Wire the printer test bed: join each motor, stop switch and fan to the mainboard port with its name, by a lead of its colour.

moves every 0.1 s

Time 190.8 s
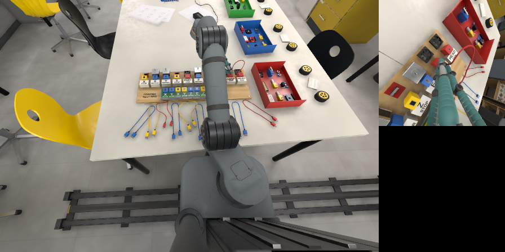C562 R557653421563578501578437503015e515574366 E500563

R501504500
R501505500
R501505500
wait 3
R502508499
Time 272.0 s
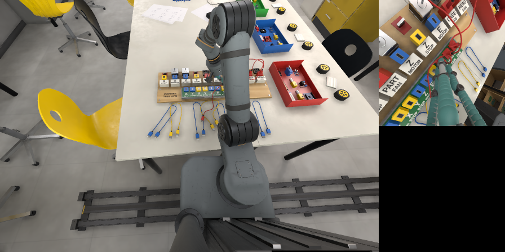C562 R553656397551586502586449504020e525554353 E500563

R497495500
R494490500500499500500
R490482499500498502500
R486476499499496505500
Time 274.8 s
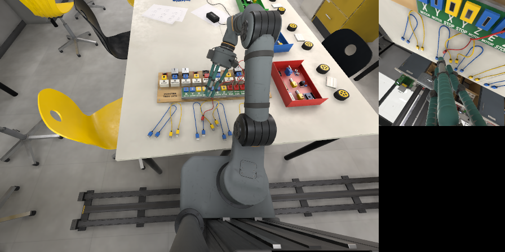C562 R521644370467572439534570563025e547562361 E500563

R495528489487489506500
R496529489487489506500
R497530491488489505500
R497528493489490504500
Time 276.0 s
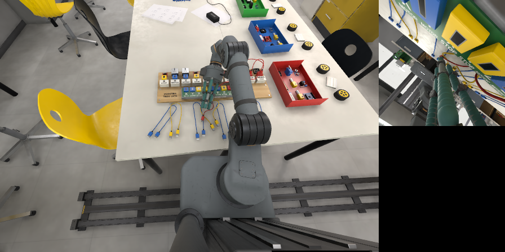C562 R519661365476550417514587548025e540594376 E500563

R496498491502502489500
R494497487502502485500
R493496485502503483500
R493497484503503482500
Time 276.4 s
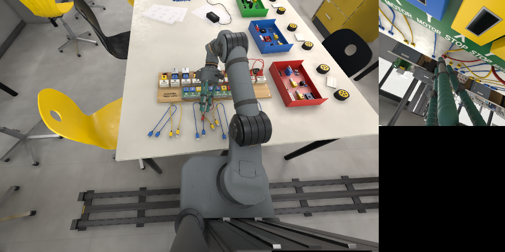C562 R516660359486557419535580550025e535584373 E500563

R493499485503502483500
R495505488502501489500
R498511493500501495500
R500513496
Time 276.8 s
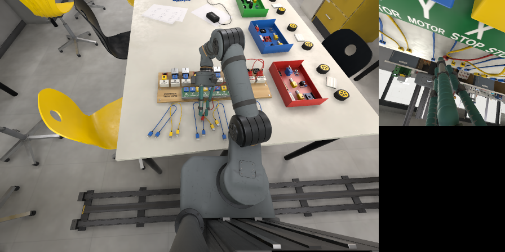C562 R515663354493560420547573550025e530579370 E500563

R500512497
R500508498
R500505500501500500475
R500504501
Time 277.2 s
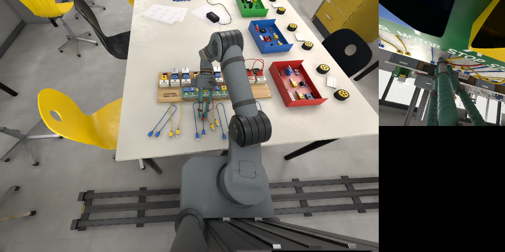C562 R514666354492560420546573550022e529581371 E500563

R501504501
R502503500
R502502500
hold
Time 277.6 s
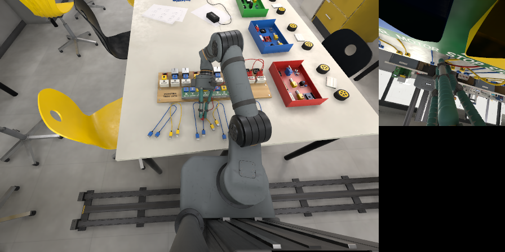C562 R514666354492560420546573550015e530581371 E500563

hold
hold
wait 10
R501498500
R501493500501500500500
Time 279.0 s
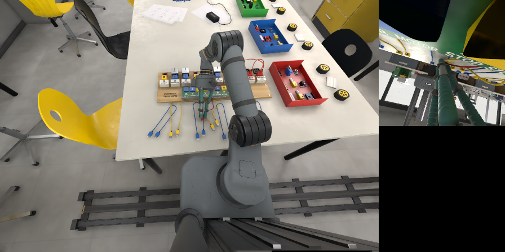C562 R515666354492560420546573550015e530581371 E500563

R501482500503503500500
R501472500506505499500
R502465501510507498500
R502461502512510497500
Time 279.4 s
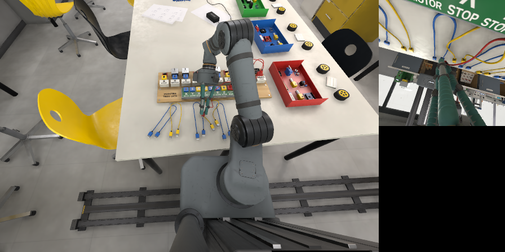C562 R515657354489566426550568553015e533567364 E500563

R503461504513511496500
R504462507513511496500
R504465510513510495500
R504467513513510494500
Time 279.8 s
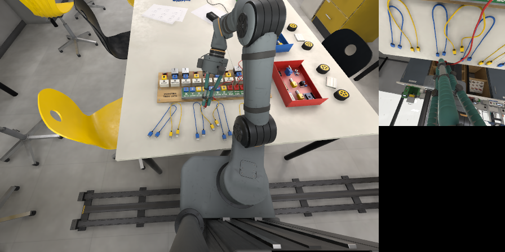C562 R517639357483582446564551557015e540549347 E500563

R504470516513511493500
R504473519512510493500
R504476523512510492500
R504478526513510492500
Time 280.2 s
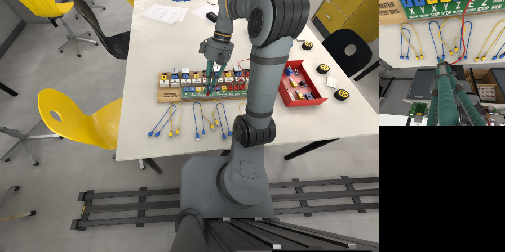C562 R519627365486593466578532554015e541542335 E500563

R504482529513510491500
R505486531512510490500
R504490534511510489500
R504493536511509488500
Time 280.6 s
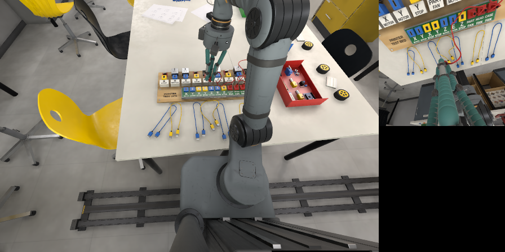C562 R521621378496599485588511545015e538541333 E500563

R504498537511509487500
R504502539510509487500
R503508540510509487500
R502513540509509486500
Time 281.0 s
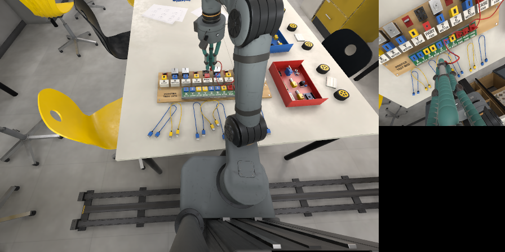C562 R523620393512599497593490534015e530544340 E500563

R501518538508509485500
R500523537507509485500
R499530535507508484500
R498535531506508484500
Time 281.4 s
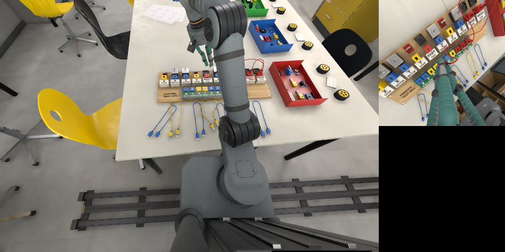C562 R523630411536593504592464517015e517556353 E500563

R496538525505508485500
R495539520503507487500
R496531513502504490500
R497522507501503493500
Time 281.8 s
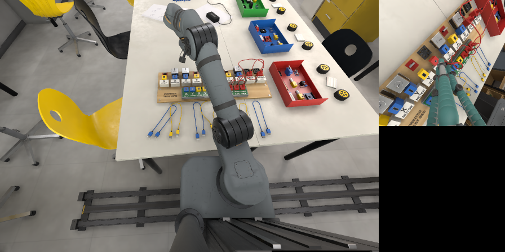C562 R522644419552585503585447506015e505574364 E500563

R498510502
R499504501
hold
R501500500
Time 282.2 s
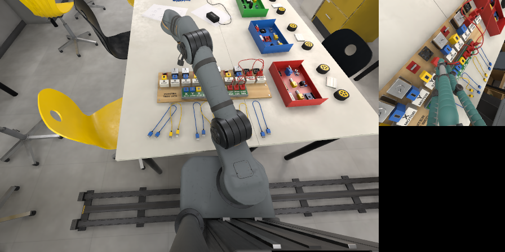C562 R521648420556583503583444504015e503577365 E500563

hold
hold
hold
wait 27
R500506499500498499500
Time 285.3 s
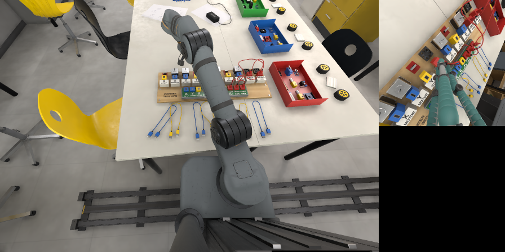C562 R521648420556583503583444504015e503577365 E500563

R500512498500496499500
R500513499500496500500
R499511499
R500509500
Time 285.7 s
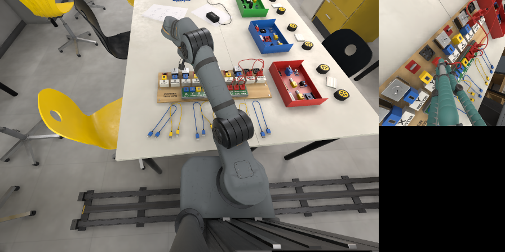C562 R521653420557582505582443508015e503577365 E500563

R500507500
hold
R501502500500500500500
hold
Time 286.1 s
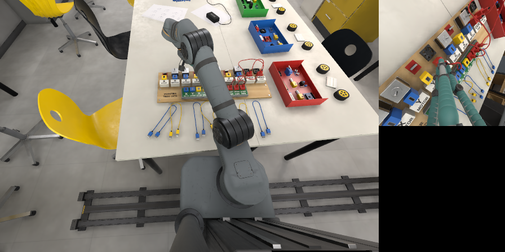C562 R521654420557582506582443508015e503577365 E500563

hold
R501502500
R501506500
R501509500
R502512500
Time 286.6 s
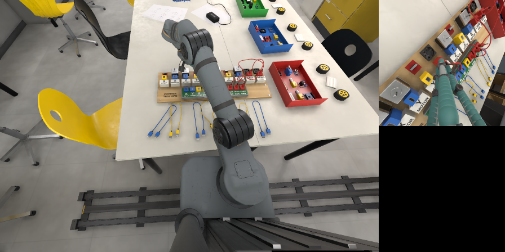C562 R521655420557582506582443508015e503577365 E500563

R502513500
R502511500
hold
hold
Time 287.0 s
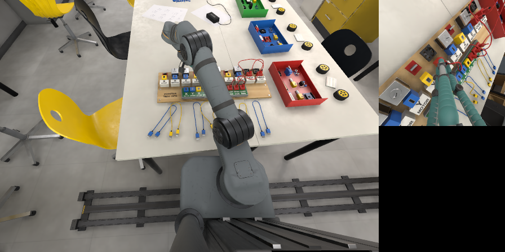C562 R521656421558581507581442507015e503578366 E500563

R502510500
R501505500
R500500500
R500499499
hold
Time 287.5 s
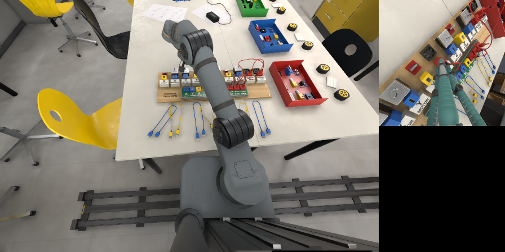C562 R521655420557582506582443508015e503577365 E500563

hold
hold
hold
hold
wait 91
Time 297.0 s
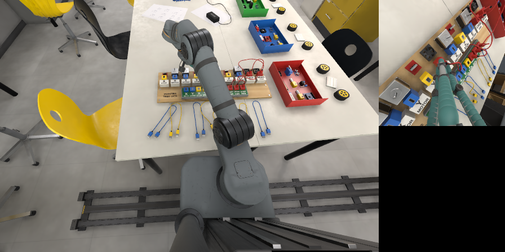C562 R521656420557582506582443508015e503577365 E500563

R500499500500500500510
R500499500500500500505
hold
R500500500
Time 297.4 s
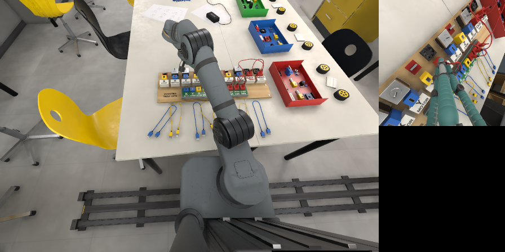C562 R521655420557582506582443508020e503577365 E500563

R499499500500500500508
R496496499
R493490499500499500500
R489482498500498502500
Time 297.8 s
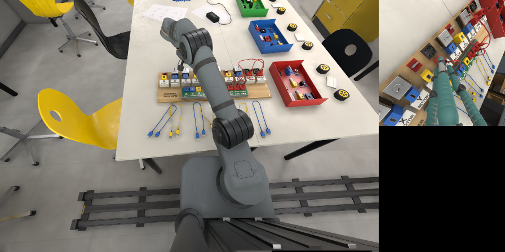C562 R519652419556583506582443509028e502576364 E500563

R487477497499496505500
R487474494498492509500e513475487
R490474491498490511500
R495475488497488513500
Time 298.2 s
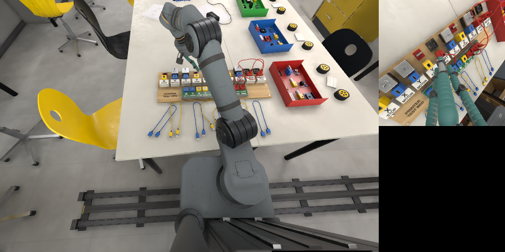C562 R514641416543589511587455520028e507566358 E500563

R497477485496487514500
R502480482495488514500
R506482479494488514500
R509484477494487513500
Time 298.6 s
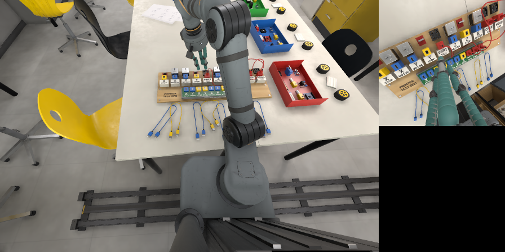C562 R515633408522597511588475540028e520552349 E500563

R512486475493487513500
R515489474492488513500
R518491473491488512500
R521494471491487512500
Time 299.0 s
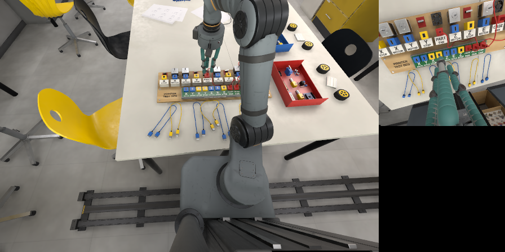C562 R521629398505600504583494556028e535545341 E500563

R522496469491487511500
R525498468490488511500
R525500468489488510500
R526502468489487510500
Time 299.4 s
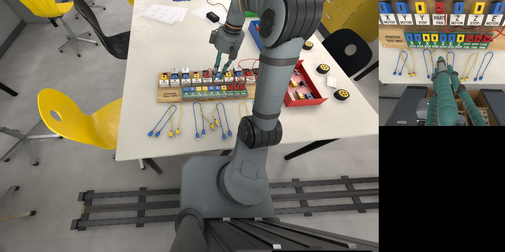C562 R530628385489599490570515570028e547543336 E500563

R527504467488487509500
R528506467488487508500
R528509468488487508500
R528511468487487507500
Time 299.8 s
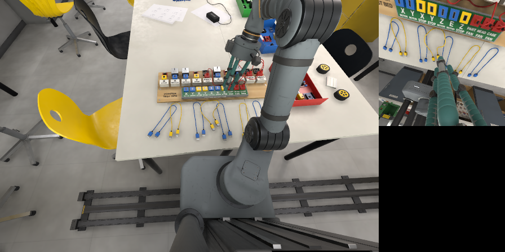C562 R543631369479592468549538578028e557544336 E500563

R527513469487487506500
R525515470487487506500
R524517471486487506500
R523519473486487505500
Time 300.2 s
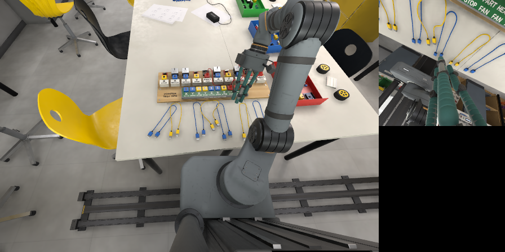C562 R553636357478583449532555577028e564549342 E500563

R521520475486487504500
R519522476486486503500
R517524478487487503500
R514527480487487502500
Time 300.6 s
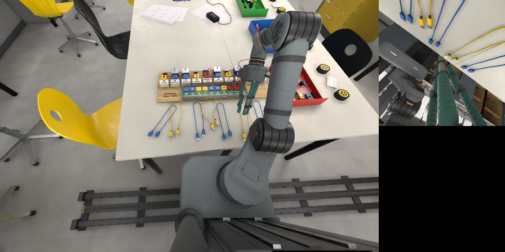C562 R561646347485569430514572568028e567559353 E500563

R512528483487487501500
R508528486487487500500
R505526490488489500500
R503519493492492500500
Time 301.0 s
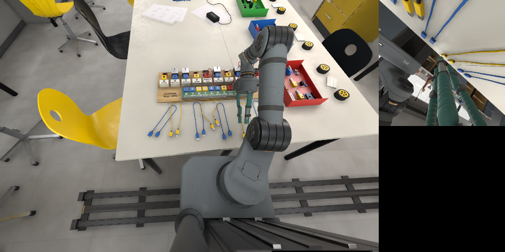C562 R565658340499552415501585552028e564574364 E500563

R502512496495495500500
R501505498
R500502500500499500500
R500500500
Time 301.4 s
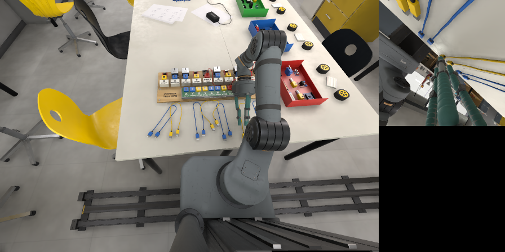C562 R565661339502549413499587549028e562578367 E500563

hold
R500500498501500500497
R500500493500502500500
R501501488500503500500
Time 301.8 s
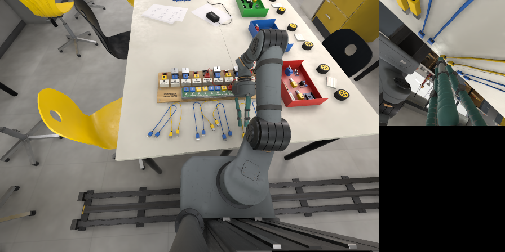C562 R565661337500550413499587550025e562578366 E500563

R502502483500504500500
R502504481500504500500
R501507484500503500500
R500510490
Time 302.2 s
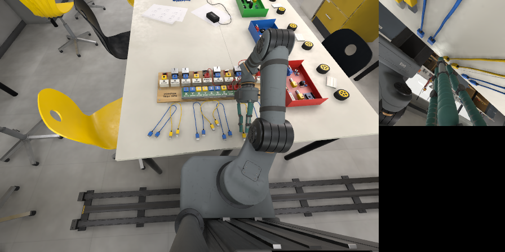C562 R566663330496550413502587550025e566576365 E500563

R500509495
R500507497
R500506498
R500505500500500500475
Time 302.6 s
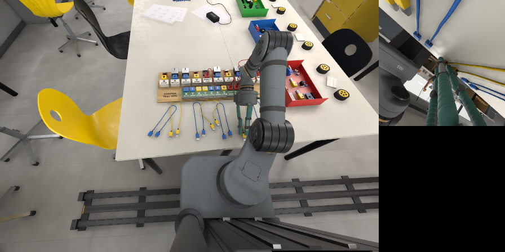C562 R566666329497550413502587549025e566578365 E500563

R501504501
R501503501501500500500
hold
hold
